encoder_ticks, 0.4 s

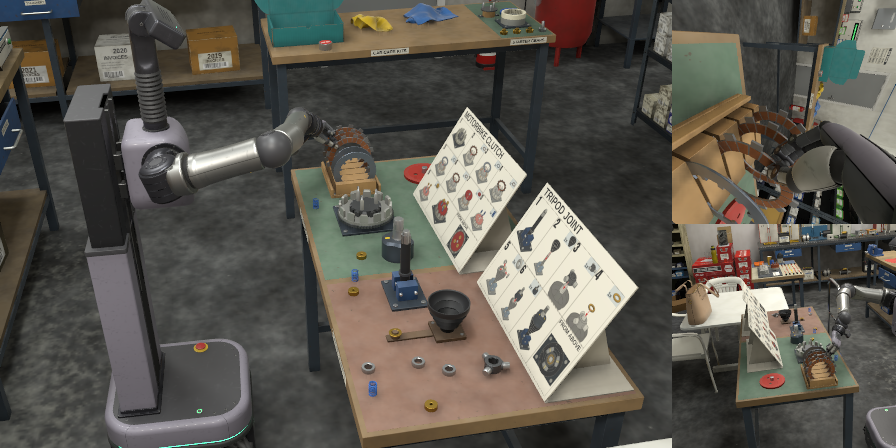R joints 106 12 76 93 -118 -36 -3, 539 188 126, 70 2 -71, -3 100 0, 0, tips 13 35 104, 20 46 106, 6 46 105, -9 34 54. Torso joints 665. Base. Camera 283 -1896 1123, 10 85 -52, 99 -13 -2
3256,2180,2913,3107,707,1642,2009,0,13,35,104,20,46,106,6,46,105,-9,34,54,665,0,0,2048

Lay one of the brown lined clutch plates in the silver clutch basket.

3279,2181,2921,3104,746,1636,1986,0,14,49,99,18,38,103,5,41,102,-9,34,51,666,0,0,2048
